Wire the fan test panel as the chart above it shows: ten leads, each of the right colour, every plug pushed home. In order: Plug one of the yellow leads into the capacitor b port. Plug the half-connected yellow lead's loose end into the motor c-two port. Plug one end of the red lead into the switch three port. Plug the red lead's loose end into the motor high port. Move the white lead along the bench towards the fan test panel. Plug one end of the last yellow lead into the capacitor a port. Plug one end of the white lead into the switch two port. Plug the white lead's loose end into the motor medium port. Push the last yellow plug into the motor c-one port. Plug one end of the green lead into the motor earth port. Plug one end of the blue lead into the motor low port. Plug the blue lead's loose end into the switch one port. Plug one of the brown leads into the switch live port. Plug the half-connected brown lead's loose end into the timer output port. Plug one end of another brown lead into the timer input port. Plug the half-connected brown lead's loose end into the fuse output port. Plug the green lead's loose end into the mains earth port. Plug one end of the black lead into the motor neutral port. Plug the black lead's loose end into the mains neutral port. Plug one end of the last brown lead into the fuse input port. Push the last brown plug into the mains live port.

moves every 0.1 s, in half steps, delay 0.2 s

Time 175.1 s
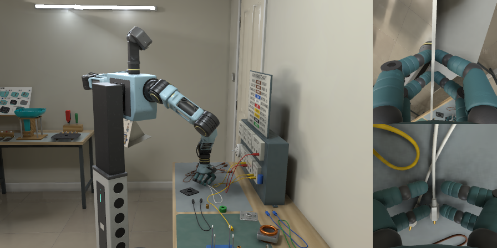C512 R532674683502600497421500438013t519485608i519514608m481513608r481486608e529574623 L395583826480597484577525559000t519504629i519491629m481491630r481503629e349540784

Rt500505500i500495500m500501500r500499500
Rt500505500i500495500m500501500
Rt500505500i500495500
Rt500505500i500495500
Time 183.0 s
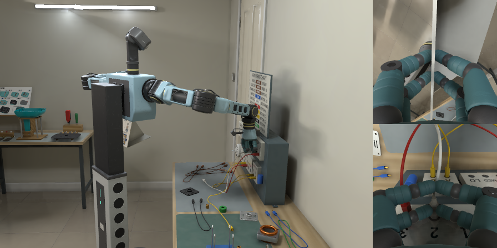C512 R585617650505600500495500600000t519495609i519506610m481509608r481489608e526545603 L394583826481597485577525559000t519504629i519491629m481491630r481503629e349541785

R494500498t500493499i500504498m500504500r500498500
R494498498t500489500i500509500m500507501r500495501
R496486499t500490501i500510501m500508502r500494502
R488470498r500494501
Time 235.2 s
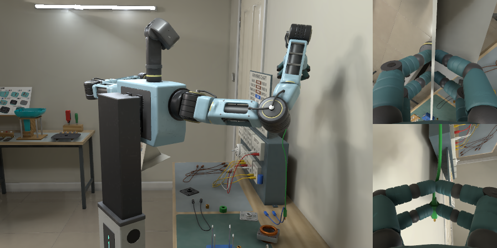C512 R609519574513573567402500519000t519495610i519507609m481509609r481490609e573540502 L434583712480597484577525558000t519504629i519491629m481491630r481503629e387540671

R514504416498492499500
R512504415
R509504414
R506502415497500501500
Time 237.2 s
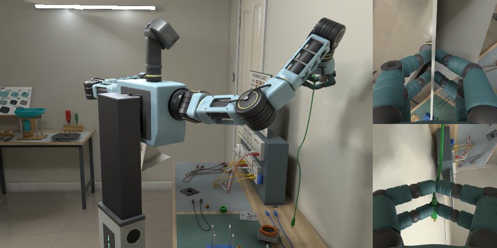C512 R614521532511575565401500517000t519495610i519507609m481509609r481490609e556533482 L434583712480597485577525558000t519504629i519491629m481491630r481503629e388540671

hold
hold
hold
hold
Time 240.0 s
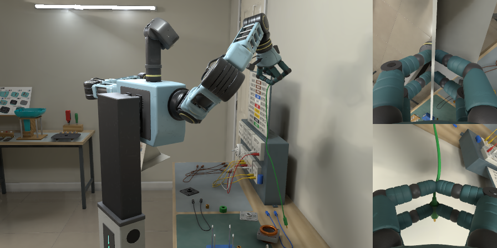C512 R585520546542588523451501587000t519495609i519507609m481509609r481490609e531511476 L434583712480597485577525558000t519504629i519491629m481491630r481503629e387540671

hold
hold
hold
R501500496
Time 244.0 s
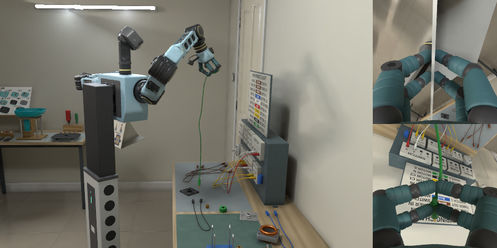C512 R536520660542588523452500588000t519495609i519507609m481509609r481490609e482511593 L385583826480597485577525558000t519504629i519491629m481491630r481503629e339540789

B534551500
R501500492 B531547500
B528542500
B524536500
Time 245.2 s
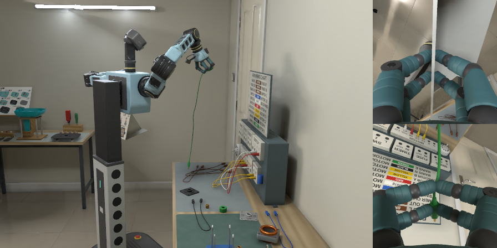C512 R533520708542588523452500588000t519495609i519507609m481509609r481490609e479511637 L383583874480597485577525558000t519504629i519491629m481491630r481503629e336540833

hold
R500498489
R500500472
R502516449
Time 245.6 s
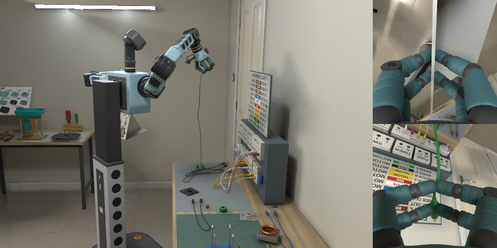C512 R534520707542588523452500588000t519495609i519507609m481509609r481490609e479511637 L383583874480597485577525558000t519504629i519491629m481491630r481503629e336540833

R502540437
R502584448
R503624469
R510650495495504507500
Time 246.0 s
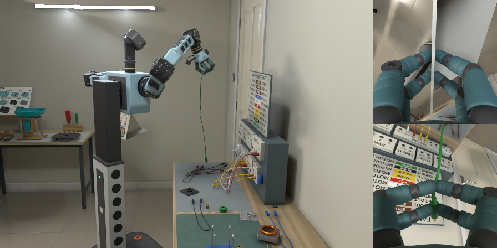C512 R534523701542588523452500588000t519495609i519507609m481509609r481490609e475518633 L383583874480597485577525558000t519504629i519491629m481491630r481503629e336540833

R520654516492508516500
R539642534488516527500
R559626548482522538500
R575614556480526544500e685532560
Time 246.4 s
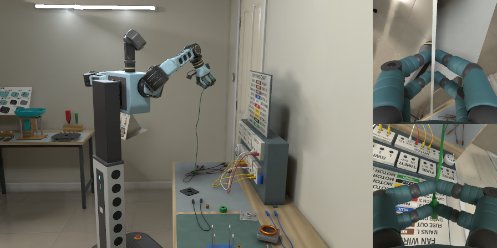C512 R536546700539590520454500589000t519495609i519507609m481509609r481490609e473522632 L383583874480597485577525558000t519504629i519491629m481491630r481503629e336540833

R580614560480528548500
R566626552485526541500
R543644544491524531500
R511656538493522519500
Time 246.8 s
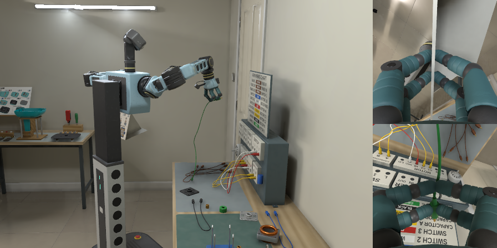C512 R547564708518598506466500594000t519495609i519507609m481509609r481490609e502530642 L383583874480597485577525558000t519504629i519491629m481491630r481503629e336540833

R486660537497522509500
R472660541499522504500
R470662546501524503500
R478664547501524503500
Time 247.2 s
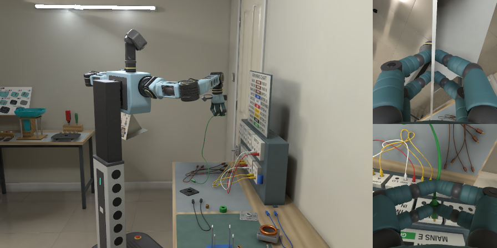C512 R549588715507600501477500597000t519495609i519507609m481509609r481490609e509541647 L383583874480597485577525558000t519504629i519491629m481491630r481503629e336540833

R490666543501522503500
R512666536500518500500
R533664527500514500500
R557656519501510498500
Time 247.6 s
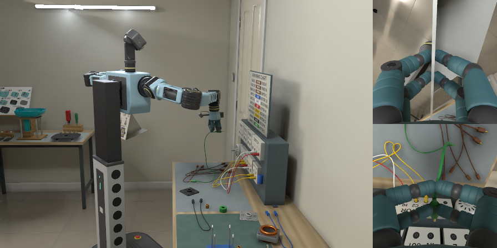C512 R547614722505600500489500599000t519495609i519507609m481509609r481490609e513555654 L383583874480597485577525558000t519504629i519491629m481491630r481503629e336540833

R577648512
R592632506
R599610503
R591574502
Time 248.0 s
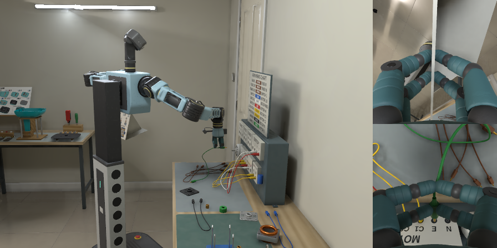C512 R556639726504600500495500600000t519495609i519507609m481509609r481490609e514569664 L383583874480597485577525558000t519504629i519491629m481491630r481503629e336540833

R577540501
R549516499
R525506496
R508502495501500498500
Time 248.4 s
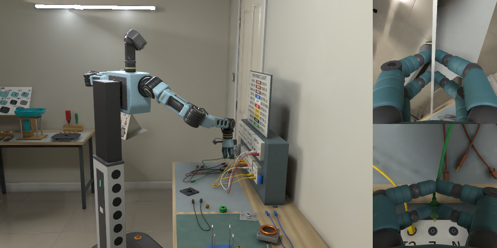C512 R570650727504600500495500600000t519495609i519507609m481509609r481490609e516575674 L383583874480597485577525558000t519504629i519491629m481491630r481503629e336540833

hold
hold
hold
R501500496
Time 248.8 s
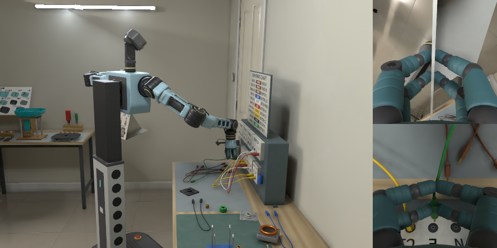C512 R572651727505600500495500600000t519495609i519507609m481509609r481490609e517575675 L383583874480597485577525558000t519504629i519491629m481491630r481503629e336540833

R506500496501502498500
R510500495t500507495
R513500494
R514498497
R514498497
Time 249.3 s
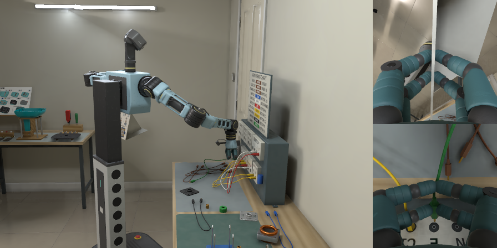C512 R573651726506600500495500600000t519495609i519507609m481509609r481490609e517575675 L383583874480597485577525558000t519504629i519491629m481491630r481503629e336540833

R515498499
R513500499
R513500499
R515500499
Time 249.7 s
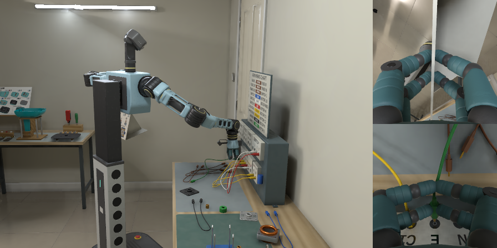C512 R576651726506600500495500600000t519496609i519507609m481509609r481490609e517575677 L383583874480597485577525558000t519504629i519491629m481491630r481503629e336540833

R516498497
R516498497
R516500497
R518500498
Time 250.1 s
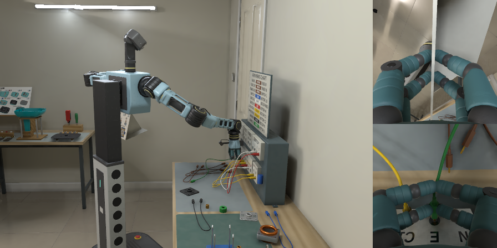C512 R578651726506600500495500600000t519496609i519507609m481509609r481490609e518575679 L383583874480597485577525558000t519504629i519491629m481491630r481503629e336540833

R518500498
R520500499
R522500499
R518500498
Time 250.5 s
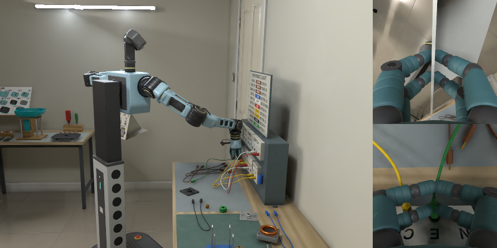C512 R580651726506600500495500600000t519496609i519507609m481509609r481490609e519575682 L382583874480597485577525558000t519504629i519491629m481491630r481503629e336540833

hold
hold
Lt499482489i501532476m501538467r501467473
hold
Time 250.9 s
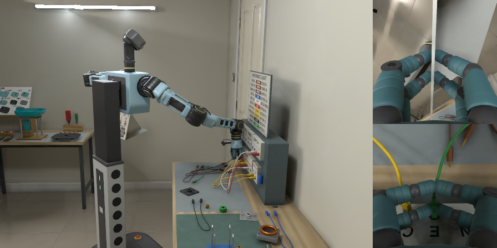C512 R581651726506600500495500600000t519495610i519507609m481509609r481490609e519575683 L382583874480597485578525558000t519504629i519491629m481491630r481503629e336540833

hold
R503500497t500506495i500490493m500492494r500508494
R497500497t500500497i500496496m500497497r500504497
R494500498500500500500t500492499i500505499m500504500r500497500
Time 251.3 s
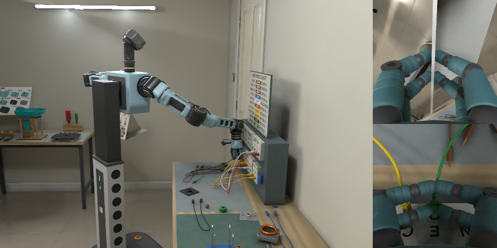C512 R581651726506600500495500600000t519495610i519507609m481509609r481490609e519575683 L382583874480597485578525558000t518504629i519491629m481491630r481503629e336540833

R494498498t500489500i500509500m500507501r500494501
R493484497t500490501m500508501r500494501
R486468497r500494501
R455454494t500498500m500502500r500498500
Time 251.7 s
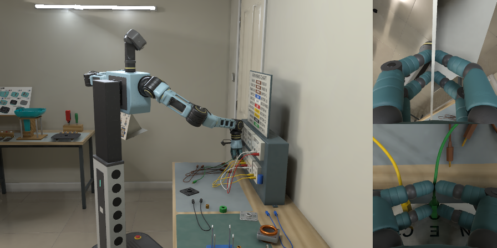C512 R581651726506600500495500600009t519487609i519512609m481513609r481487609e519575681 L383583874480597485577525558000t518504629i519492629m481491630r481503629e336540833

R413454493t500495500i500506500m500505500r500495500
R375462487500494500500t500493500i500508500m500507500r500493500
R349472482502484501500
R351476470501458503500
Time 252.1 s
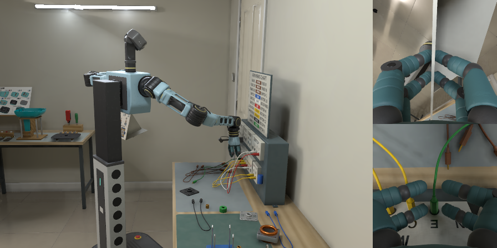C512 R573644726507600500495500600020t519481609i519518609m481518609r481482609e516572670 L383583874480597485577525558000t518504629i519492629m481491630r481503629e336540833

R365478461500430504500
R390478451499402504500
R413478446499386504500
R433476445499376504500
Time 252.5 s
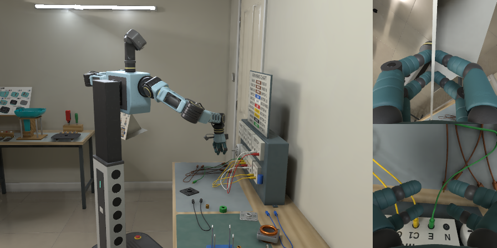C512 R551640722508600502472500596030t519477609i519523609m481523609r481476609e511562655 L383583874480597485577525558000t518504629i519492629m481491630r481503629e336540833

R447476446500370504500
R458476448501368503500
R466478449501366503500
R472476453502366501500
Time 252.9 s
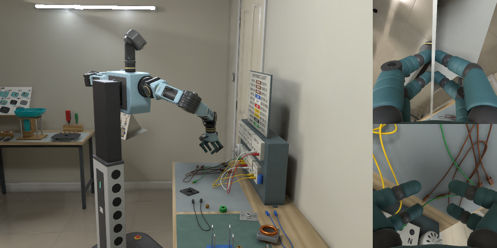C512 R540637714504600505418500557031t519477609i519523609m481524609r481476609e509548647 L383583874480597485577525558000t518504629i519491629m481491630r481503629e336540833

R477476457500364500500
R482476463500364500500
R482478468499364502500
R481478470501364503500
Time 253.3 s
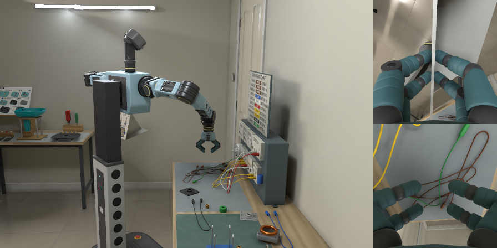C512 R536633707500600507401500487031t519477609i519523609m481524609r481476609e506537645 L383583874480597485577525558000t518504629i519491629m481491630r481503629e336540833

R480478473501364503500t500496502i500504502m500503502r500497502
R477480475501362503500t500494504i500506504m500506504r500495504
R474480478500362500500
R469482480500362500500e491480497
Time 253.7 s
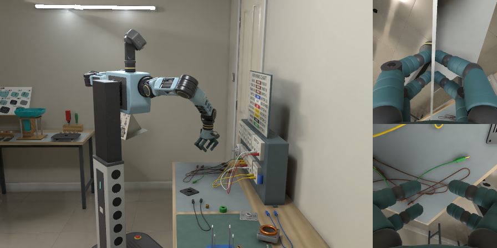C512 R533629702494600505436500423034t519475610i519525610m481525610r481475610e505531644 L383583874480597485577525558000t518504629i519492629m481491630r481503629e336540833

R466484481500364500500
R462488482501364503500
R458492480499364502500
R458508480499372502500
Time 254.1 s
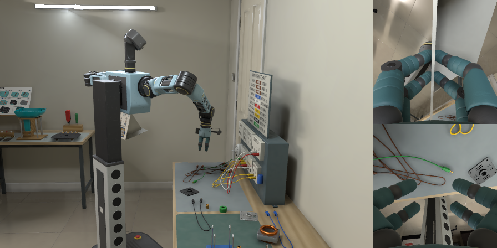C512 R528627699493600499507500400042t519471613i519529613m481529613r481471613e504528644 L383583874480597485577525558000t518504629i519492629m481491630r481503629e336540833

R460524481499386502500
R471542485499420502500
R482552491499454502500
R491542495 Lt501482490r500466473
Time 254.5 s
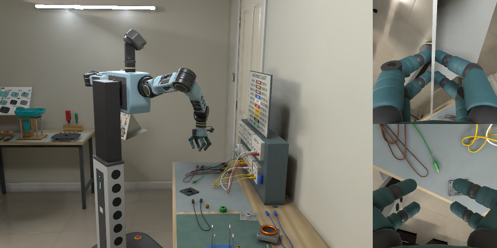C512 R522628697495600494569499427042t519471613i519529613m481529613r481471613e503526644 L383583874480597485577525558000t518504629i519491629m481491630r481503629e336540833

hold
hold
R499502497
hold
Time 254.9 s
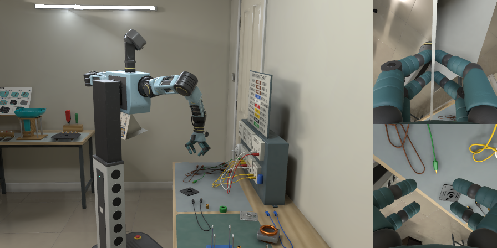C512 R521634696495600493578500437042t519471613i519529613m481529613r481471613e505530644 L383583874480597485577525558000t519504629i519491629m481491630r481503629e336540833

hold
R501514498502498501500t500503497i500497497m500497497r500503497
R501534498502496501500
R503566499502494501500
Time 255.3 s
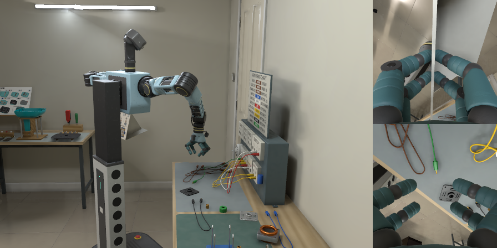C512 R520635696495600493578500437042t519471613i519529613m481529613r481471613e505531644 L383583874480597485577525558000t519504629i519491629m481491630r481503629e336540833

R503594499501490498500t500503498i500497498m500497498r500502498
R504616500501488498500t500501499i500499499m500498499r500501499
R502626501501486498500t500503498i500495498m500495498r500505498
R500612500501488498500t500501499i500498499m500498499r500502499
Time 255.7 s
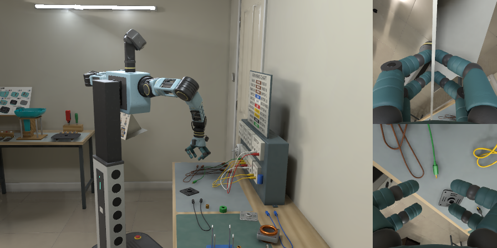C512 R521645696495600493580500440035t519475610i519526610m481526610r481475610e507542645 L383583874480597485577525558000t519504629i519491629m481491630r481503629e336540833

R500588500501490498500t500504498i500494497m500494497r500506497
R500552500t500500501i500501500m500501500r500499500
R498526499
hold
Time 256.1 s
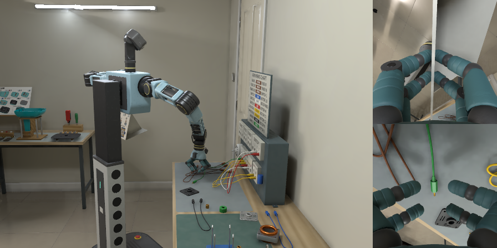C512 R522662696495600493584501445028t519478608i519522608m481521608r481479608e506556647 L383583874480597485577525558000t519504629i519491629m481491630r481503629e336540833

Rt500499500
hold
hold
R501514496t500505500i500495500m500495500r500505500
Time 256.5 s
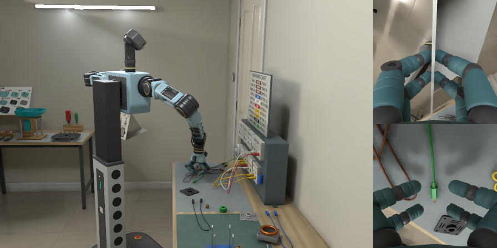C512 R521664696496600493584500446032t519476609i519524609m481524609r481476609e506557647 L383583874480597485577525558000t519504629i519491629m481491630r481503629e336540833

R501530496500498500500
R499546497t500505500i500495500m500495500r500505500
R498552499t500505500i500495500m500495500r500505500
R499546497t500501499i500498499m500498499r500502499
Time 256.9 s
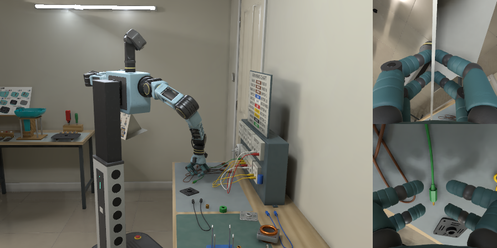C512 R522668696495600493585500447023t519481609i519520609m481519609r481481609e506560648 L383583874480597485577525558000t519504629i519491629m481491630r481503629e336540833

R501534498t500503498i500495497m500495497r500505497
R501520498t500501499i500498499m500498499r500502499
Rt500504499i500496498m500496498r500504498
Rt500504501i500497502m500497502r500503502
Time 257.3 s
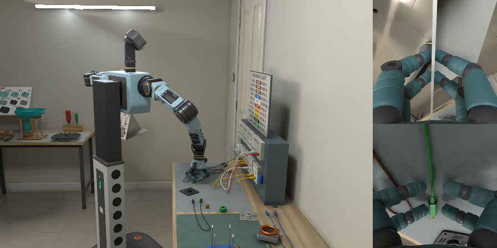C512 R522674696495600493585500447015t519484608i519515607m481515607r481485607e505565650 L383583874480597485577525558000t519504629i519491629m481491630r481503629e336540833

Ri500497502m500497502r500503502
Rt500504501i500497502m500497502r500503502
Rt500504501i500496501m500496501r500504501
Rt500505500i500495500m500495500r500499500
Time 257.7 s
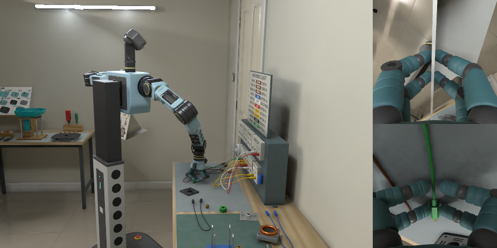C512 R522675696496600493585500447008t519488609i519512609m481512609r481488609e505565650 L383583874480597485577525558000t519504629i519491629m481491630r481503629e336540833

R499502497t500505500i500495500m500501500r500499500
Rt500505500i500495500m500501499
Rt500505500i500495500
Rt500505500i500495500
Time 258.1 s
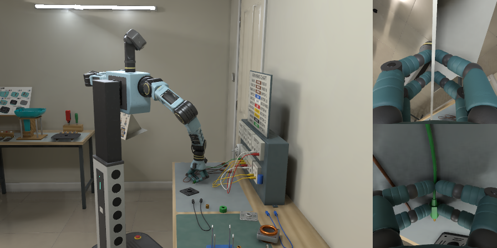C512 R522674696496600493585500447000t519493609i519508609m481511609r481487609e505565650 L383583874480597485577525558000t519504629i519491629m481491630r481503629e336540833

Rt500502499i500498498m500498499r500502499
Rt500504497i500494496m500494497r500506497
Rt500504496i500493495m500493497
Rt500503497i500494496m500496498r500504498
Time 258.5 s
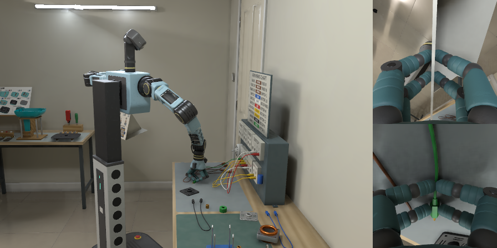C512 R522674696496600493585500447000t519495610i519508610m481510608r481489609e505565650 L383583874480597485577525558000t519504629i519491629m481491630r481503629e336540833

hold
R499500497
R499488497
R501472498
R501442498m500496498r500504498
R501412498t500504497i500493496r500505497
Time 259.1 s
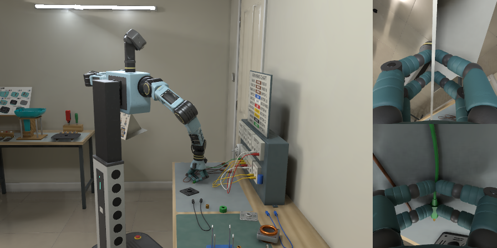C512 R522674696496600493585500447000t519494609i519508609m481509608r481489609e505564649 L383583874480597485577525558000t519504629i519491629m481491630r481503629e336540833

R501380498m500495497
R500358496502500501500t500505496i500492495r500506496
R503348482m500494495
R510354461t500506496i500491494m500493495r500507495
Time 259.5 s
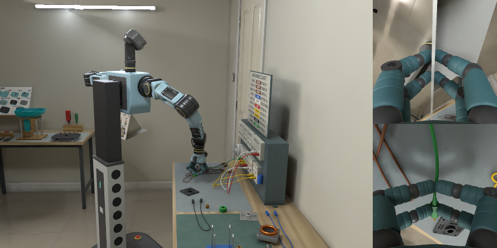C512 R522659696496600493585500447000t519494609i519507609m481509609r481490609e507550646 L383583874480597485577525558000t519504629i519491629m481491630r481503629e336540833

R522380423
R535410389t500506495i500490493m500492494r500508494e460356500
R543442360499502502500t500507495i500490492r500509494
R551466346
